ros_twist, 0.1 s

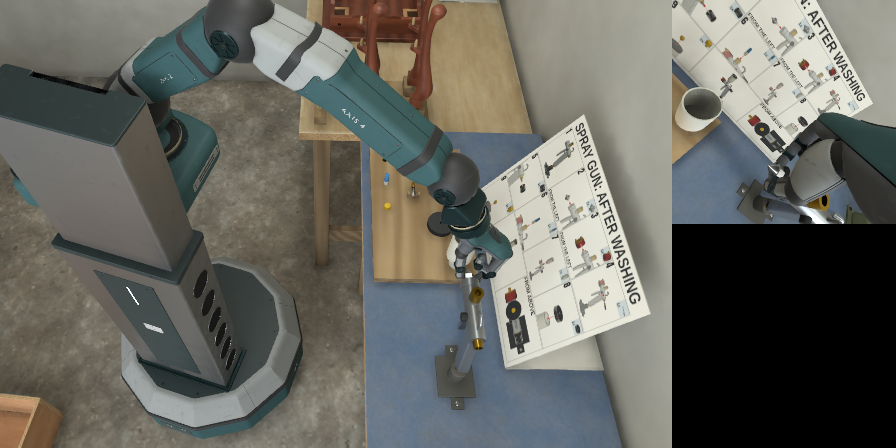R -19 -642 993, -24 13 -96, 23 -96 -19, 7, tips 17 32 125, 16 64 125, 6 45 63. Base. Camera -525 -538 1831, 53 15 -83, 30 -95 2

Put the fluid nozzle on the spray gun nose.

twist: {linear: {x: 0.000, y: 0.000, z: 0.000}, angular: {x: 0.00, y: 0.00, z: 0.00}}
gripper: {position: 0.000}
thumb: {thumb_x: -0.002, thumb_y: -0.021, thumb_z: 0.008}
index: {index_x: -0.005, index_y: 0.016, index_z: 0.001}
middle: {middle_x: 0.000, middle_y: 0.000, middle_z: 0.000}
cmd_vel: {linear: {x: 0.000, y: 0.000}, angular: {z: 0.00}}
